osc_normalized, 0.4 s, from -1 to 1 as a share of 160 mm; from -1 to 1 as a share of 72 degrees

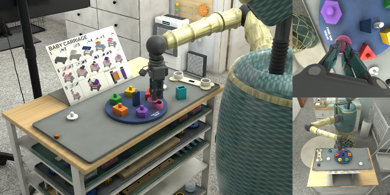R 561 -313 90, 0 0 -100, 64 -77 0, 14. Base. Camera -17 1060 871, 37 -80 -47, -91 -41 -2

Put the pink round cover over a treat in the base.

[-0.068, -0.062, -0.008, 0.000, 0.000, 0.000, 1.00, 0.000, 0.000, 0.000]
